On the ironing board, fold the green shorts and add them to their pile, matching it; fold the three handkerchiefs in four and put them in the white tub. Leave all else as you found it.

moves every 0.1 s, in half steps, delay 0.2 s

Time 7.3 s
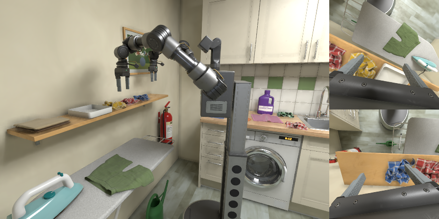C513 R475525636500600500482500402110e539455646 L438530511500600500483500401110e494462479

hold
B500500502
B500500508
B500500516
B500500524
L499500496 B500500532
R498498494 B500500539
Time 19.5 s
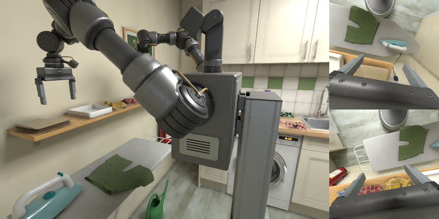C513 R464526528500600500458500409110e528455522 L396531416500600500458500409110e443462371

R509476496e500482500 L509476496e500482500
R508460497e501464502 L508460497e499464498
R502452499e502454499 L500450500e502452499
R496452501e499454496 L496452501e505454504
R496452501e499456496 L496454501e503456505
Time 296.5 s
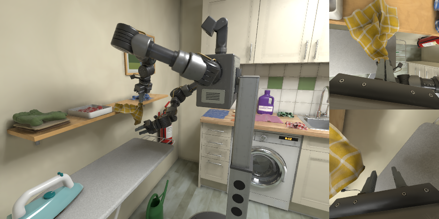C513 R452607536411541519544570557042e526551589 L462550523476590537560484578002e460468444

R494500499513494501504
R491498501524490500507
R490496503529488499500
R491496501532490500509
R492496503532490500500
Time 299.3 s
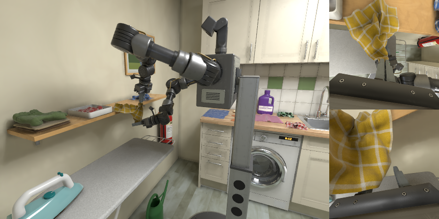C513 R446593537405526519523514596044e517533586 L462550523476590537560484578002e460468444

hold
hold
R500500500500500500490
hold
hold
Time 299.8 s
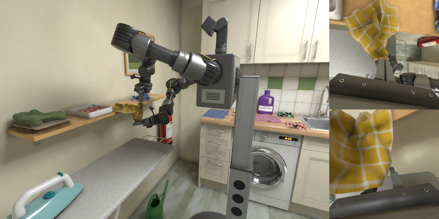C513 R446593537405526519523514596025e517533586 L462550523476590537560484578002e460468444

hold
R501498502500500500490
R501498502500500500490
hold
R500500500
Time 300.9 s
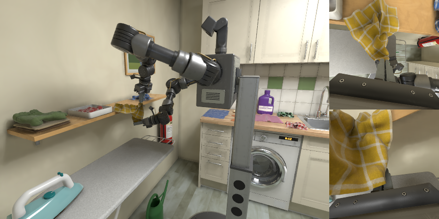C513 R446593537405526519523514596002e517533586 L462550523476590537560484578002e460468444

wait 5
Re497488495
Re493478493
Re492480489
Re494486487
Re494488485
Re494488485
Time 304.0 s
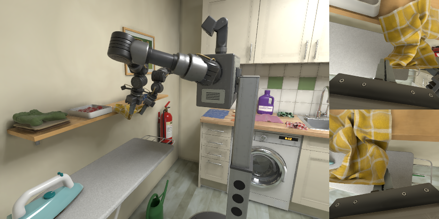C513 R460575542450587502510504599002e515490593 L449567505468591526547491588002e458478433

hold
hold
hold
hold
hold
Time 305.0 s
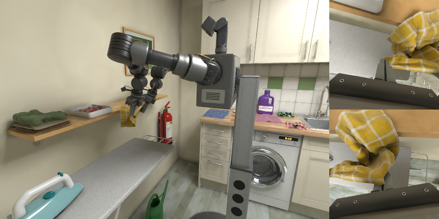C513 R462573541455589503512503599002e515489592 L449568504469592525546492588002e458479433

hold
hold
hold
hold
hold
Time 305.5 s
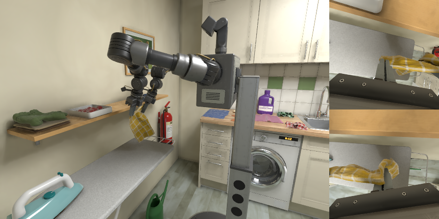C513 R462573541455589503512503599002e515489592 L449568504469592525546492588002e458479433

hold
hold
hold
hold
hold
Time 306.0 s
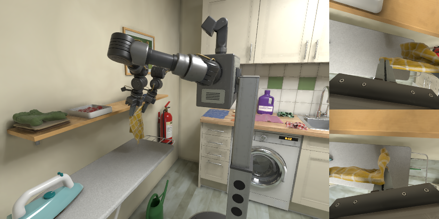C513 R462573541455589503512503599002e515489592 L449568504469592525546492588002e458479433

hold
hold
hold
hold
hold
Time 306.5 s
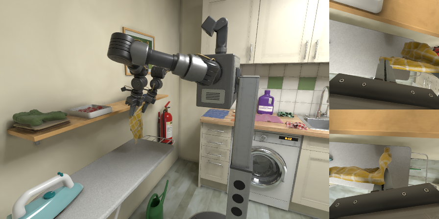C513 R462573541455589503512503599002e515489592 L449568504469592525546492588002e458479433

hold
hold
hold
hold
hold
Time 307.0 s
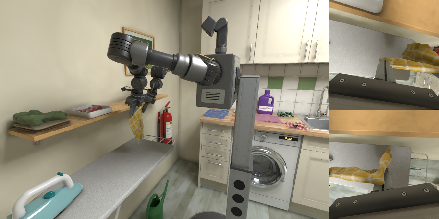C513 R462573541455589503512503599002e515489592 L449568504469592525546492588002e458479433

hold
hold
hold
hold
hold
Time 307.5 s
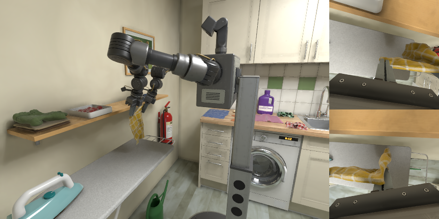C513 R462573541455589503512503599002e515489592 L449568504469592525546492588002e458479433

hold
hold
hold
hold
hold
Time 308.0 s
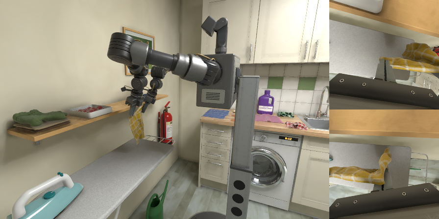C513 R462573541455589503512503599002e515489592 L449568504469592525546492588002e458479433

hold
hold
hold
hold
hold
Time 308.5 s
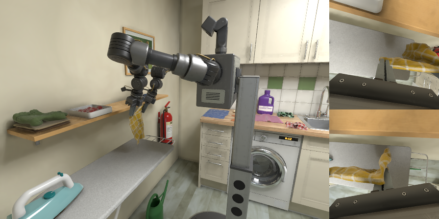C513 R462573541455589503512503599002e515489592 L449568504469592525546492588002e458479433

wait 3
R498502504492512506500 L496504501502500503500
R495506503484524509500 L493506505506500508500
R493508505481530511500 L490510507505500511500
R493508505481530511500 L489510508505500511500
R492510506481530511500 L487512509506502508500
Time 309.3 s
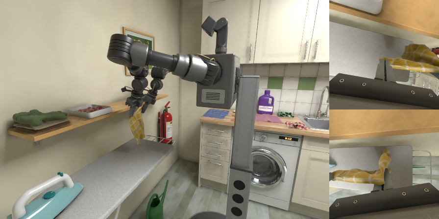C513 R461574542451587502525512596002e515492594 L448569506465589528547491588002e458481433

R490510507481532511500 L487512509506502508500
R487510506481532511500 L484512509507502510500
R487510506481530511500 L484514509507502510500
R487512506481530511500 L483514510507500510500
R486512508481532511500 L483514510505500511500
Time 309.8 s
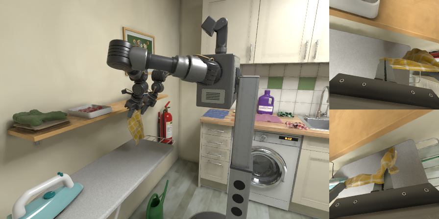C513 R458576542445583502548530582002e515498596 L444572509459584535549489586002e457487431

R484512509480530514500 L481516511505502511500
R484512509482526515500 L479516512506502513500
R483516510482526515500 L475518510506500513500
R478516511482526515500 L475520510506500513500
R475516513482526515500e504528509 L472522512508502511500
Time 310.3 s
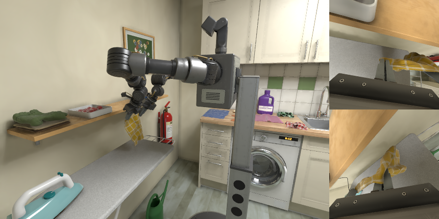C513 R454580544437578504563548561002e515506597 L439576512451577540551488585002e456494430

R472516515482526515500 L470522514507502510500
R470516516480526517500 L469522512506500513500
R473516517482526515500 L471522511506500513500
R482510513488516511500 L480514507
hold
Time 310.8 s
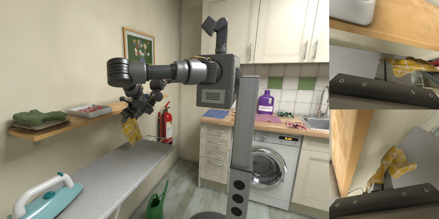C513 R446585546429570507567564536002e516514598 L432582516445569546554487583002e456505427

L497500495
R503498505498502501500
hold
hold
hold
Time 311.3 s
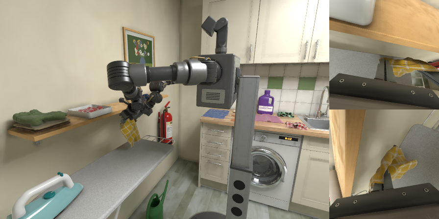C513 R446585546429570507568566533002e516515598 L431582517444568547554487583002e457506426

hold
hold
hold
hold
hold
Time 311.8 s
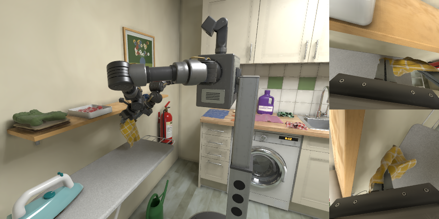C513 R446585546429570507568566533002e516515598 L431582517444568547554487583002e457506426

hold
hold
hold
hold
hold
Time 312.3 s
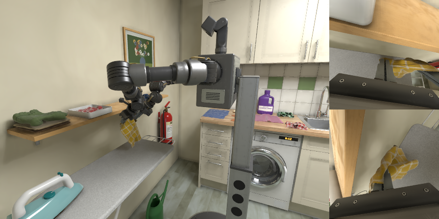C513 R446585546429570507568566533002e516515598 L431582517444568547554487583002e457506426

hold
hold
hold
hold
hold
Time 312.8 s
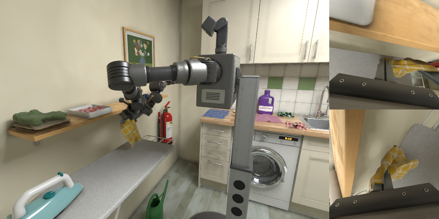C513 R446585546429570507568566533002e516515598 L431582517444568547554487583002e457506426

hold
hold
hold
hold
hold
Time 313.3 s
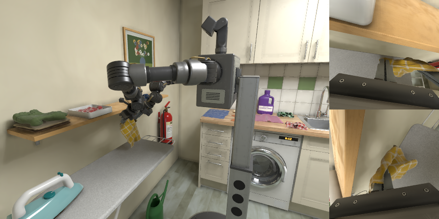C513 R446585546429570507568566533002e516515598 L431582517444568547554487583002e457506426

hold
R484514494501500504500 L481520491500500503500
R468532486500498507500 L467536484501502504500e508526480
R466538483500496507500 L466544480502502503500
R474536484 L473540482503502505500
R483534490502498506500 L485536489503502505500
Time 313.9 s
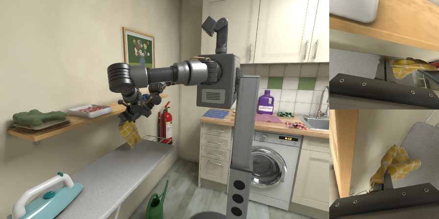C513 R442590544427568507566567534002e515518594 L428587515444567548555487583002e458510423

R495532496502498506500 L494532495
R508528504498498501500 L504528499500500500500
R517526510497500495500 L515526507498500494500
R529524516497502492500 L525524512496502491500
R540522518496502491500e509508523 L536524513496502491500
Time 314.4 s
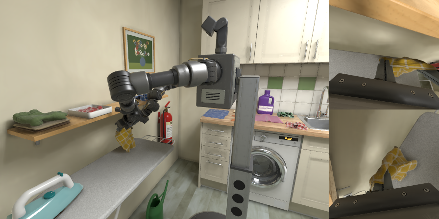C513 R439598542426567505564568536002e516523592 L426596513444566550556486582002e459517422

R547522518496502491500e510506527 L546522514496500491500
R550522519496502491500 L550522511494500492500
R550522511496502491500 L549522507494500492500
R548524505497502490500 L544524500495500489500e495502518
R542526497501496487500 L537526491494500487500e496498515
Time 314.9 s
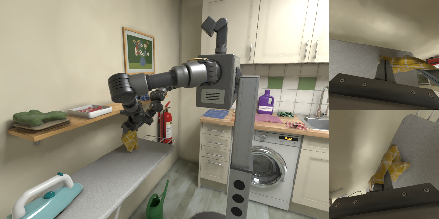C513 R450604546432573504570563533002e518526599 L437602517450572549556484581002e457519428

R539528492502490486500 L536530485492500486500
R539530489503488483500 L537532479491500484500
R541532488503488483500 L537532479490500483500
R541534486503488483500 L539536480490500483500
R544534486503488483500 L541536478490500485500
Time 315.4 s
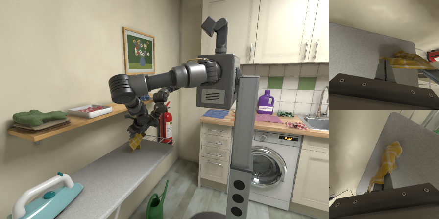C513 R461612544442582501576553539002e519529599 L447609515460580545554481582002e457520430

R544536483503488483500 L543538477490500485500
R542534483501488484500e500508486 L540536477492500486500
R526522489500492490500e499502491 L526524484493500490500
Re500502497
hold
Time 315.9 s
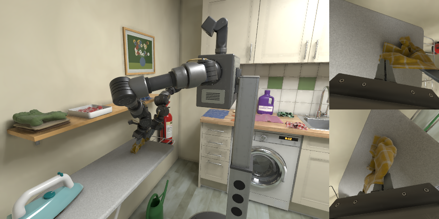C513 R472621540455589498578541548002e519531596 L458618510472588539551479584002e457523432

L499500498500500500500
L499500498
hold
R500500500
hold
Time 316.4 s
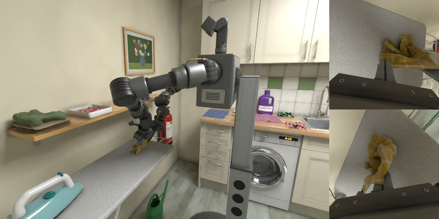C513 R473621540456590497578540549002e519532596 L458619510473588538551479584002e457523431

R507506495500496497500 L504508492496500498500
R520518483501484492500 L518522480493500490500
R530530474502476486500 L529532468491498487500
R535534470504474485500 L534536461490498485500e502506499
R536532467504474485500 L534536461488500484500
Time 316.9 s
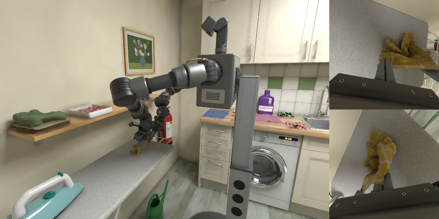C513 R475624537460591495575536555002e519533594 L461622507477590536550479584002e458524431

R536532467503472483500 L532536462488500484500
R537534469503472483500 L534536461488500484500
R537534469503474483500 L534536461488500484500
R534532469504474485500 L532536462488500484500
R534532469504472485500 L532536462488500484500
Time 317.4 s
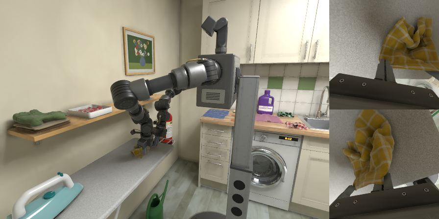C513 R485633529476597491564523573002e518537586 L470631497490596527546480586002e459527431

R529528475501476487500 L527530469491500487500
R515514487 L516516484
L505504497
R501500502500500500500
hold
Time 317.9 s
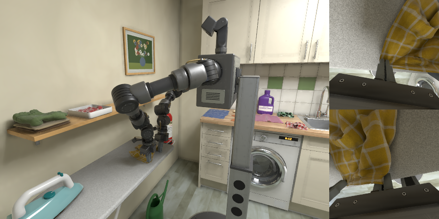C513 R491639523488599489552516584002e518539580 L476638490500598521544481588002e459530430

hold
hold
R501498502500500500510
R503498508500500500518
R505500511
